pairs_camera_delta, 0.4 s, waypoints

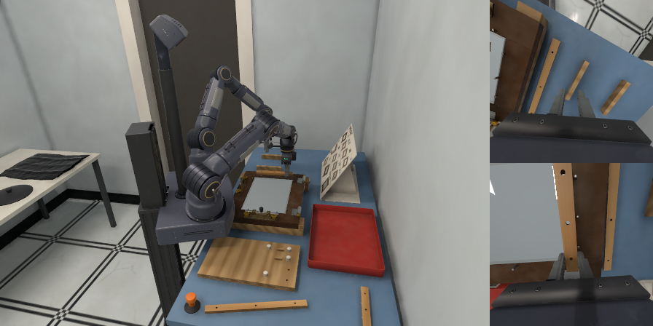R 218 49 1644, 6 90 44, 22 -44 87, 23. L 123 -79 1831, 6 89 45, -12 -44 89, 24. Base. Camera 907, -5 -89 -45

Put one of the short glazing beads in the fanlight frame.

R: position x=-1 y=-3 z=+18 rotation rx=+0.3 ry=+0.5 rz=+0.5 grip=-12 | L: position x=+0 y=+0 z=+0 rotation rx=+0.1 ry=+0.0 rz=+0.0 | base forward=+0 left=+0 turn_left=+0.0
